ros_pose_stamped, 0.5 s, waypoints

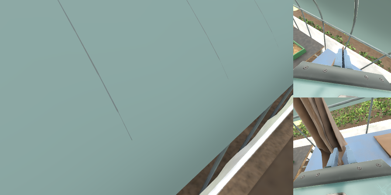R 542 7 296, 93 5 -37, 5 -100 -1, 25. L 639 69 600, 82 38 -42, 42 -91 0, 3. Base. Camera 1344 -1074 1065, -57 49 -66, 64 77 2
right_pose: {position: {x: 0.5419, y: 0.0072, z: 0.2958}, orientation: {x: -0.828, y: -0.017, z: -0.560, w: 0.016}}
right_gripper: {position: 0.0247}
left_pose: {position: {x: 0.6395, y: 0.0692, z: 0.6004}, orientation: {x: -0.824, y: -0.182, z: -0.524, w: 0.115}}
left_gripper: {position: 0.0032}
base: {forward: 0.0000, left: 0.0000, turn_left: 0.000}

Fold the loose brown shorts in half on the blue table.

right_pose: {position: {x: 0.5701, y: 0.0092, z: 0.2812}, orientation: {x: -0.828, y: -0.018, z: -0.560, w: 0.016}}
left_pose: {position: {x: 0.6391, y: 0.0691, z: 0.6010}, orientation: {x: -0.823, y: -0.183, z: -0.525, w: 0.115}}
left_gripper: {position: 0.0000}
base: {forward: 0.0000, left: 0.0001, turn_left: 0.000}
